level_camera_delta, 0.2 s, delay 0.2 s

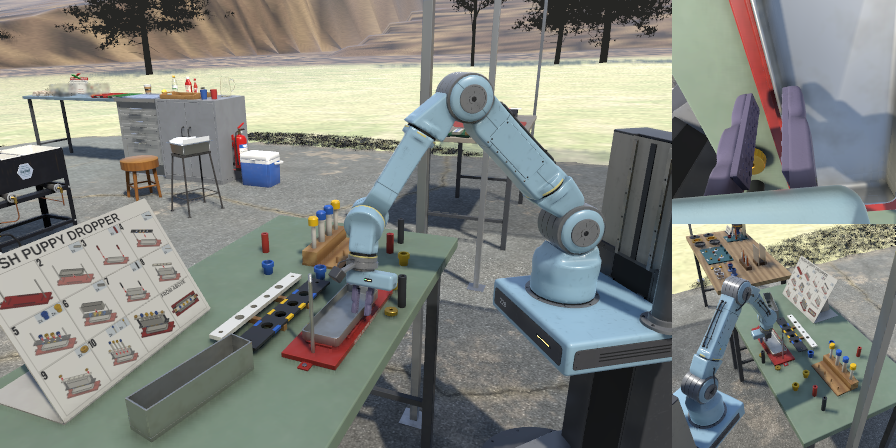R 36 550 1008, -11 97 -23, -91 -1 41, 18. Camera 596, -1 33 94, 100 2 0

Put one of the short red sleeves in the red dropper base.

R516429528497496501519
